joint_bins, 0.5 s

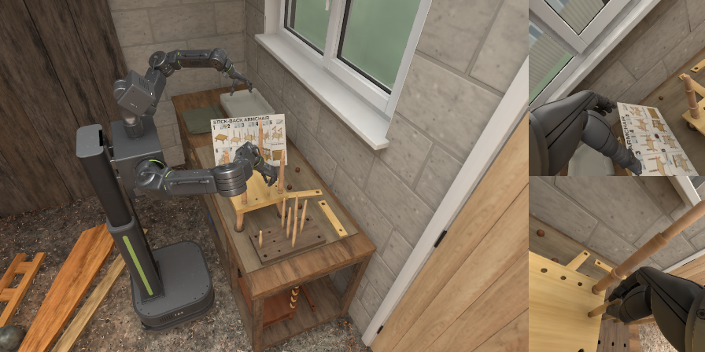R joints 115 40 -123 113 63 -70 100, 542 -173 266, 0 0 -100, 94 -34 0, 3, tips 13 31 105, 18 47 106, 4 44 106, -11 38 102, -23 40 92. L joints 137 48 -115 94 96 -72 44, 562 236 495, 0 0 -100, -100 0 0, 81, tips 13 10 103, 18 -89 104, 3 -90 105, -11 -90 102, -24 -88 86. Torso joints 714. Base. Camera 113 -1102 1243, 29 67 -68, 92 -38 2

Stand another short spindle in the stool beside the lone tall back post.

127 128 128 128 127 128 128 46 128 121 128 128 134 128 128 136 129 128 135 128 128 134 128 128 128 128 128 128 128 128 255 128 128 128 128 128 128 128 128 128 128 128 128 128 128 128 128 128 128 128
